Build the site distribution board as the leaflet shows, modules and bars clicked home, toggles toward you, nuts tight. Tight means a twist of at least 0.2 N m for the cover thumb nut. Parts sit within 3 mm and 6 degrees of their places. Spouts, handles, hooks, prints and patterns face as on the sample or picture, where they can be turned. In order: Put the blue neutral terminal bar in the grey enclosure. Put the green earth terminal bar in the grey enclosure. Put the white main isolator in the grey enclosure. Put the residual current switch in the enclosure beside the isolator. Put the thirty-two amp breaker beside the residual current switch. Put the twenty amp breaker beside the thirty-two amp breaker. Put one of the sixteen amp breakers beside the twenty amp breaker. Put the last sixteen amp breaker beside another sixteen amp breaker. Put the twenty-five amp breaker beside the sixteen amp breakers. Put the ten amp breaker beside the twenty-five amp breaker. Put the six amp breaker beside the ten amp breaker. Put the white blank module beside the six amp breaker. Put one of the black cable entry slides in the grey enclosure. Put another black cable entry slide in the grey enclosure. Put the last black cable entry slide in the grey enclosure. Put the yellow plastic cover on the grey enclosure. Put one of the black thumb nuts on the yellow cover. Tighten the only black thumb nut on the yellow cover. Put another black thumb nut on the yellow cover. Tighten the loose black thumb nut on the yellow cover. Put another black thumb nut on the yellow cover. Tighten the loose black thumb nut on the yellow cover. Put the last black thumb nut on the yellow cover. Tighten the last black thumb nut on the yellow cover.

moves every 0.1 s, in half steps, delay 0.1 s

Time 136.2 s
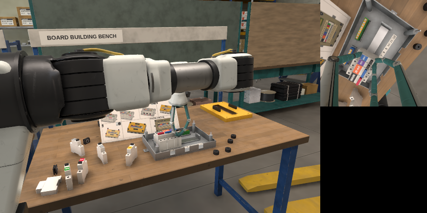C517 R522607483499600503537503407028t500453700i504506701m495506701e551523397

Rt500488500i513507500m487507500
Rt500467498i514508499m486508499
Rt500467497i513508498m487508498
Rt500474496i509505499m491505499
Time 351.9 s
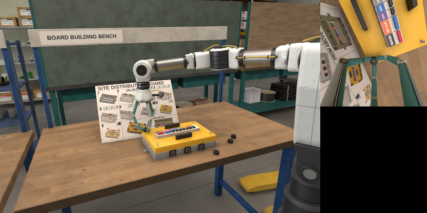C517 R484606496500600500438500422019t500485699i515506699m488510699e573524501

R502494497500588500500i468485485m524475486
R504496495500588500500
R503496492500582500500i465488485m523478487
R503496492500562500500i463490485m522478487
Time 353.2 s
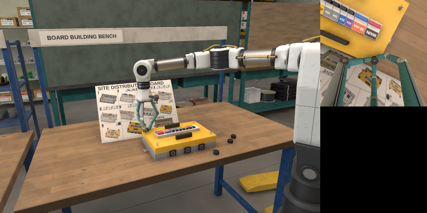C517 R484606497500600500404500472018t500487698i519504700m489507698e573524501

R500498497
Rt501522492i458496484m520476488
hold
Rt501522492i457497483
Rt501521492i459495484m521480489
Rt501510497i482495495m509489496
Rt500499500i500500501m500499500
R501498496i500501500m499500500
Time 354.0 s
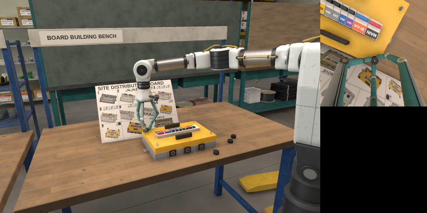C517 R484606497500600499404500472019t500486699i520504700m489507698e573525501

Rt500499500i500502500m498501500
Rt500499500i500502500m498501500
Rt500497500i502502500m497501500
Rt500496500i503502500m497501500
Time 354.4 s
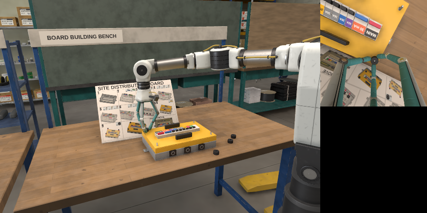C517 R484606497500600500404500473025t500483699i522506700m486508698e573525501

Ri501501500
Rt500498500i499502499m498502500
Rt500498500i497503499m498502500
Rm498502501
Rt500499501m498501501
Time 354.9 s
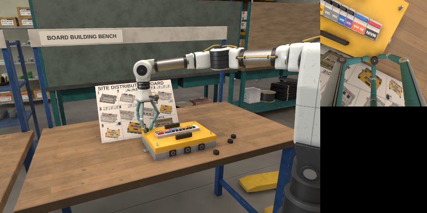C517 R484606497500600500404500473031t500479699i521510699m482511699e573525501

Ri499501500
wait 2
R501482493
R500464490
R502434488500498500500
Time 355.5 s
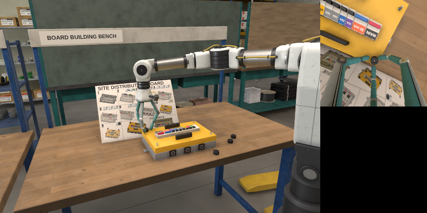C517 R484605496500600500404500473032t500478700i520511699m481511699e573524501

R507414491500494500500t500499500
R520404488500480500500
R538408481500462500500
R561434472500438500500
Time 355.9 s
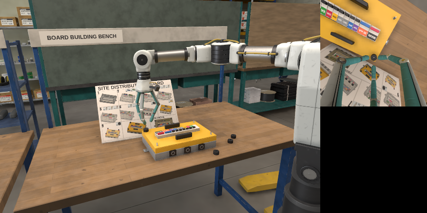C517 R486591495500600500406500465032t500477700i520511699m481511699e575517504

R583462464501416498500
R600488457501400498500
R609504453501388498500
R614512450498384499500
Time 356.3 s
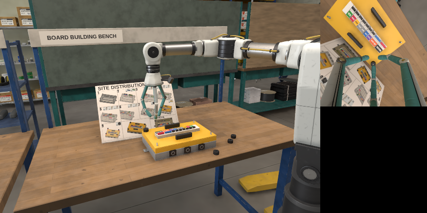C517 R500587489500600501434500425032t500477700i520511699m481511699e586514513

R615514448498382499500
R618516448498380499500
R617516450500380497500
R617516450501380498500
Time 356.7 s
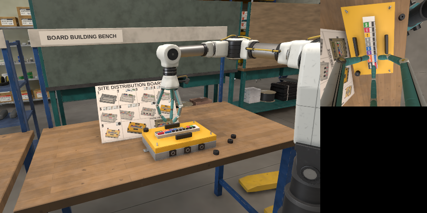C517 R518590482499600500493500400032t500477700i520511699m481511699e598515522

R615514448501380498500
R615514448500380497500
R615516448500380497500e560508527
R615518448500382497500e561508526
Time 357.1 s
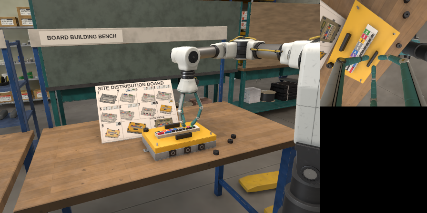C517 R536593474499600500555501416032t500477700i520511699m481511699e607517526

R614524450500382497500e560510525
R610536452500388500500e556520519
R603556454498394499500e549532516
R587572462500412500500e540540511
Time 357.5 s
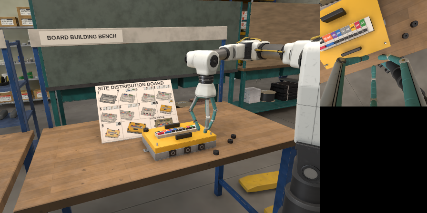C517 R553598467499600500593501463032t500477700i520511699m481511699e616519530

R569580468500430497500e527542508
R545570479500454500500e519534505
R527554486500472500500e513528503
R512532492500486500500
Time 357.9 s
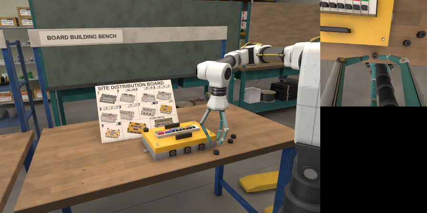C517 R562610464499600500600501494032t500477700i520511699m481511699e618525530

hold
hold
hold
hold
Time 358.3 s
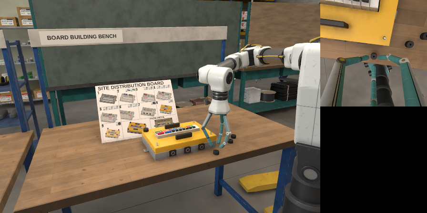C517 R563612463500600500600500497032t500477700i520511699m481511699e619526530

hold
R500504500
R499510502
R500522503
R500534503
R499540502501500498500
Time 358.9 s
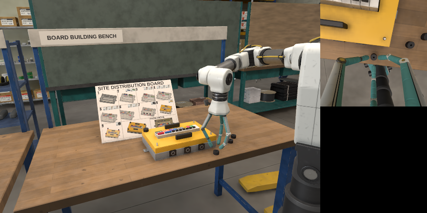C517 R563614464500600500600500497032t500477700i520511699m481511699e619528530

R497542500
R498532499
R500522497
hold
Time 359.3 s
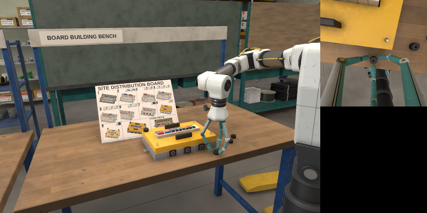C517 R562620464500600500600500497032t500477700i520511699m481511699e618531530

hold
hold
hold
Rt500504500i498499500m502498500
Rt500506500i496498500m504497500
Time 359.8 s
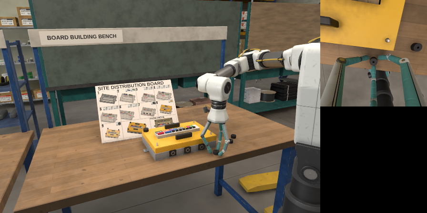C517 R562621464500600500600500497032t500477700i520511699m481511699e618531530

Rt500506500i496498500m504498500
Rt500506500i496498500m504498500
Rt500506500i496498500m504498500
Rt500504499i496497499m504498499
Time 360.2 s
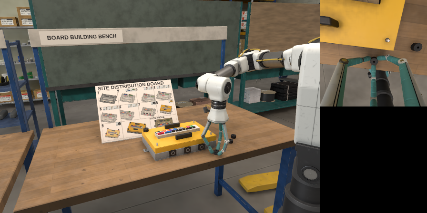C517 R562621464500600500600500497022t500484700i516510700m485509700e618531530

Rt500509496i488492495m512493495
Rt500514494i480488492m519488492
Rt500516494i478487491m521488491
hold
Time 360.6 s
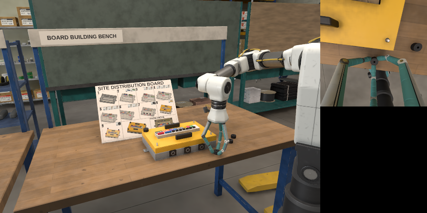C517 R562621464500600500600500497019t500486699i515509699m486508699e618531530

Ri479487491
hold
hold
R500486497
R500468497500498500500
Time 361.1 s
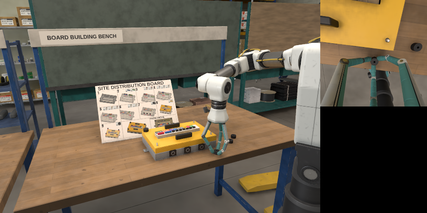C517 R562621464500600500600500497019t500486699i515509699m486508699e618531530

R490438497500490500500
R477410497500480500500
R449392493500460500500t500514495m521490492e471436495
R425390489500438500500
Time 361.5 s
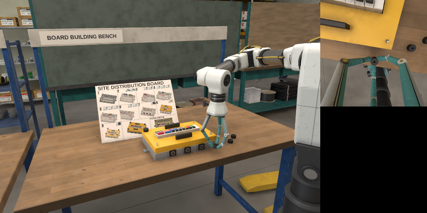C517 R559610464500600500600500506019t500486699i515509699m486508699e617525530

R396406486500414500500
R377428484500398500500
R363456483500386500500
R357476484500380500500
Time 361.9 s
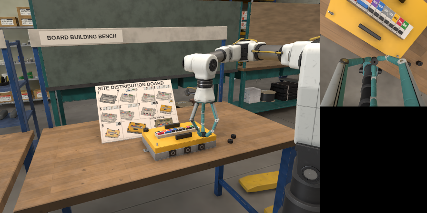C517 R542597462500600500585500553019t500486699i515509699m487508699e604518525

R354488484500378500500
R354494484499378502500
R354498484500378503500
R360502483500380503500
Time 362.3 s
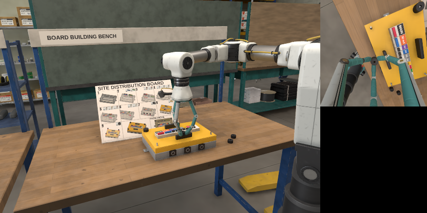C517 R519596460501600500535500594019t500486699i515509699m487508699e588519515

R376508486500392503500
R396516486500410503500
R428520491500436503500
R455520492500460503500
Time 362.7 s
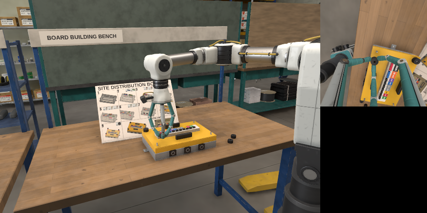C517 R501598458501600500484500599019t500486699i515509699m487508699e576521505

Rm521491491
hold
R497500498502496501500
hold
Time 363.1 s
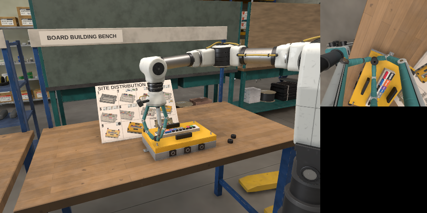C517 R498600458500600500475500597019t500486699i516509699m487509699e575522504

Ri477489490m520490492
hold
hold
R501500496
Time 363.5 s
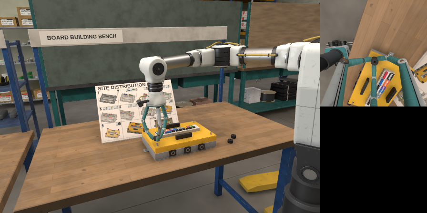C517 R498600458500600500475500597019t500487699i515509699m487509699e575522503

R502504494
R502508494
R504510495
R502512497
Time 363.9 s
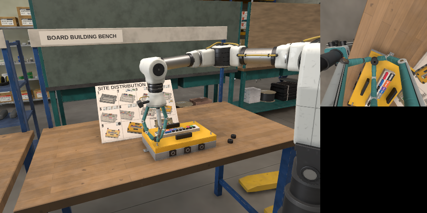C517 R498601458500600500475500597019t500487699i515509699m487509699e575522503

R502512497
R501512496
R500512497
R500512497
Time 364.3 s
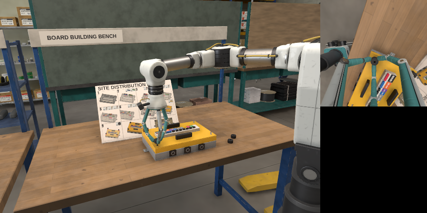C517 R499603458500600500475500597019t500487699i515509699m487509699e575523503

R500512497
R500512497
R500510497
Rt501513496i477489490
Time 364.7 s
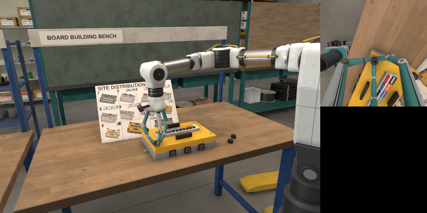C517 R499605458500600500475500597019t500487699i516509699m487509699e575524503

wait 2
Rt500506498i488494496m510495497
Rt500500499i500500501m500500501
Rt500499500i501500500m499500500
Rt500499500i501501500m499501500
Rt500498500i501501499m499501499
Rt500497500i502501500m498501500
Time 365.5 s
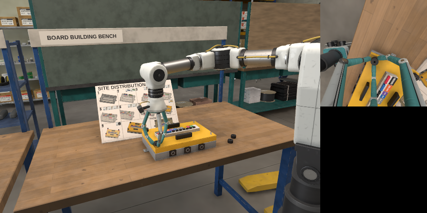C517 R499606458500600500475500597023t500484699i518510699m485510699e575525503

Rt500497500i503502500m497502500
Rt500496500i502501500
Rt500496500i500500501m498501500
Ri499499500m498500500
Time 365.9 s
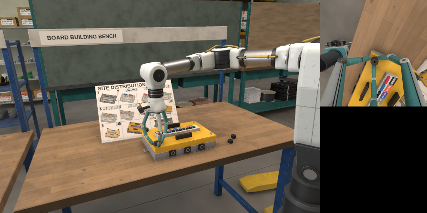C517 R499606458500600500475500597031t500480699i520512699m482511699e575525503

hold
Rt500500501
hold
R500498500
hold
R497498500
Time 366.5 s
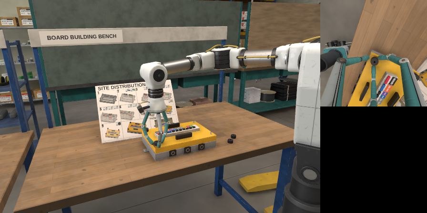C517 R499606458500600500475500597032t500478700i519511699m481511699e575525503

R497498500
hold
hold
hold
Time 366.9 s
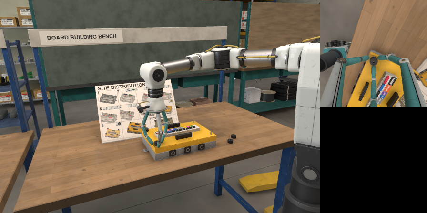C517 R498606459500600500475500597032t500478700i519511699m481511699e575525503

R500498497500504500500t500504499i498499500m502499500
R500498497500510500500t500506499i496498500m504498500
R500498497500514500500t500505500
R500498497500522500500t500499500i497498500m504498500
R501498498500540500500i497498500m504498500
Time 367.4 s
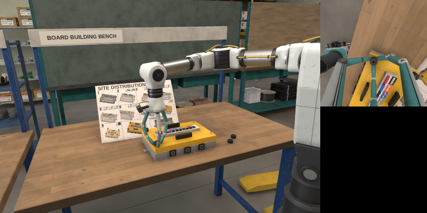C517 R498606458500600500480500598024t500482700i516509699m484509699e575525503

R501498498500564500500i496498500m504498500
R502498497500596500500t500504499i496498499m504497499
R501498496500622500500t500511497i488494495m511493495
R501498496500638500500t500516495i480491492m518488492e498496499
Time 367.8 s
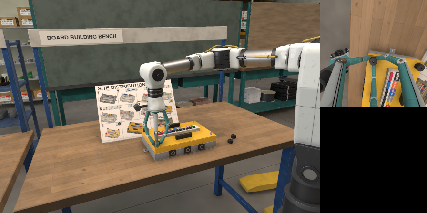C517 R498606459500600500516500599022t500482699i516507700m487509700e575525503

R501498496500646500500t500516495i479491491m519487491
R500498497500648500500
R500498497500650500500i479492492
R501496498500650500500
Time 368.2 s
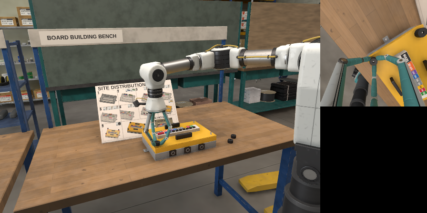C517 R498606458500600500580500560019t500484698i515506699m488510699e575524503

R500496497500650500500
R500496497500650500500
R500496497500650500500
R500496497501652498500
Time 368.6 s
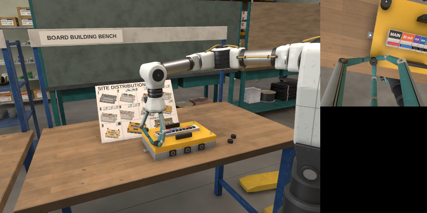C517 R498606458500600500599500483019t500484698i515506699m488510699e575525503

R500496497501652498500
R500496497501652498500t500513496i478493492
R501496498502650501500
R501496498502650501500
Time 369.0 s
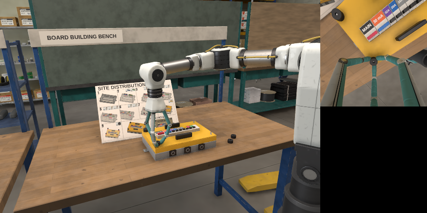C517 R498606458500600500556500417019t500484698i514506699m487510699e575525503

R500496497500650500500
R500496497500650500500
R500496497500648500500
R500496497500632500500
